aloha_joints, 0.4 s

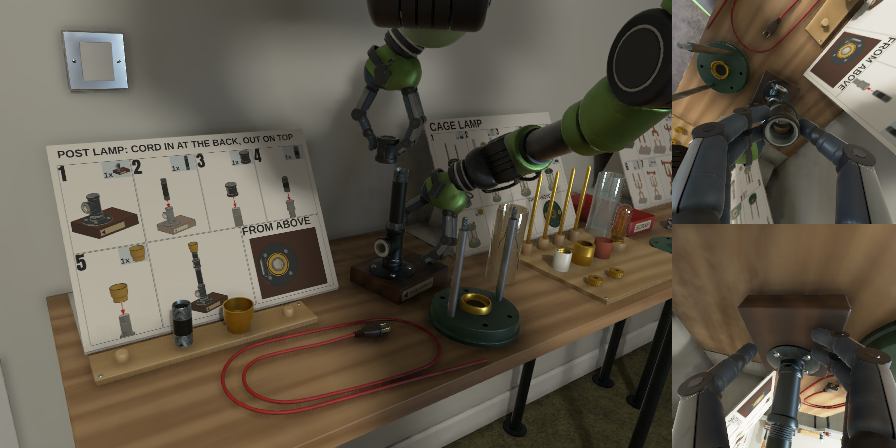R joints 17 20 44 68 -45 111, 611 -242 62, 11 41 -91, -94 -25 -23, 60, tips 0 -39 145, 12 38 147, -12 38 147. L joints -42 39 57 -39 -88 -101, 588 -140 272, 0 0 -100, 79 62 0, 28, tips 0 22 144, 12 -23 146, -12 -23 146. Torso joints 842. Base. Camera -97 335 451, 81 -46 -36, -48 -88 5
[-0.730, 0.672, 0.997, -0.685, -1.537, -1.771, 0.22, 0.000, 0.022, 0.144, 0.012, -0.023, 0.146, -0.012, -0.023, 0.146, 0.289, 0.356, 0.767, 1.184, -0.781, 1.937, 0.47, 0.000, -0.039, 0.145, 0.012, 0.038, 0.147, -0.012, 0.038, 0.147, 0.842, 0.000, 0.000, 0.000]

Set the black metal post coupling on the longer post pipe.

[-0.771, 0.836, 0.684, -0.699, -1.504, -1.581, 0.11, 0.000, 0.004, 0.137, 0.012, -0.007, 0.141, -0.012, -0.007, 0.141, 0.295, 0.361, 0.724, 1.241, -0.778, 1.863, 0.53, 0.000, -0.039, 0.146, 0.012, 0.052, 0.148, -0.012, 0.038, 0.147, 0.841, 0.000, 0.000, 0.000]
